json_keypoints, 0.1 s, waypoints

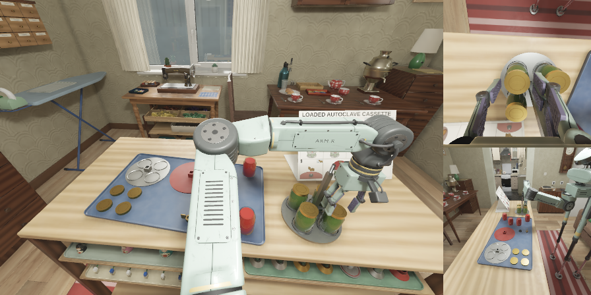R 598 -320 121, 0 0 -100, -3 100 0, 61. Base. Camera 244 6 561, 82 6 -57, 7 -100 0
{"arm": {"points": [597.8, -319.3, 241.4, 599.0, -360.0, 121.5, 596.2, -279.2, 121.3]}, "base": [0.0, 0.0, 0.000]}

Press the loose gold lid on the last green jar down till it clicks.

{"arm": {"points": [597.8, -319.3, 243.4, 599.0, -360.4, 123.5, 596.2, -278.7, 123.3]}}
